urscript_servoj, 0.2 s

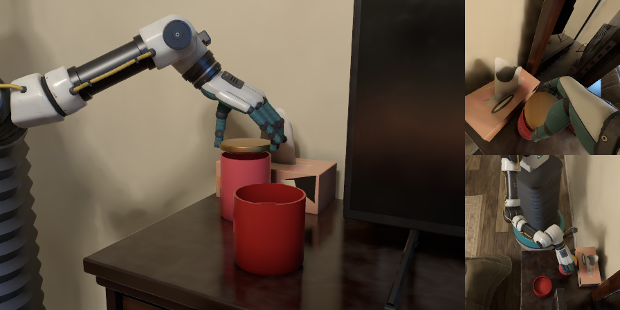R joints 32 34 85 -152 72 -150, 605 -336 144, 18 22 -96, 88 -48 6, 96, tips 5 -9 122, 22 109 123, 3 97 126, -14 95 123, -30 109 99. Torso joints 348. Camera 359 -1141 308, 25 94 -22, 97 -26 0
servoj([0.5517, 0.5943, 1.4804, -2.6573, 1.2637, -2.6165])
rq_move(0)
set_thumb([0.005, -0.009, 0.122])
set_index([0.022, 0.109, 0.123])
set_middle([0.003, 0.097, 0.126])
set_ring([-0.014, 0.095, 0.123])
set_little([-0.030, 0.109, 0.099])
set_torso([0.348])

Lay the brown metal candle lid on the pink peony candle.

servoj([0.5429, 0.5976, 1.4770, -2.6438, 1.2490, -2.6117])
rq_move(37)
set_thumb([-0.001, 0.006, 0.122])
set_index([0.022, 0.112, 0.121])
set_middle([0.004, 0.082, 0.125])
set_ring([-0.012, 0.080, 0.123])
